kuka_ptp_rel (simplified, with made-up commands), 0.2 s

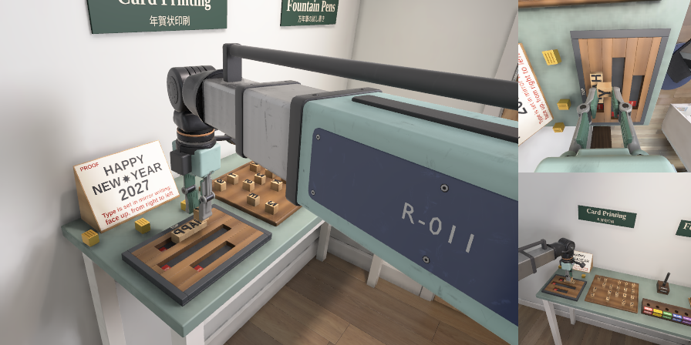R joints 64 87 86 86 0 -87 70, 327 -569 71, 0 0 -100, -72 69 0, 23. Torso joints 665. Base. Camera 294 6 434, -12 -89 -44, -99 11 5

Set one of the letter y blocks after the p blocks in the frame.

PTP_REL {A1 -3.17, A2 -0.28, A3 -0.9, A4 -0.9, A5 -0.43, A6 0.47, A7 3.51}
GRIP(0.0)
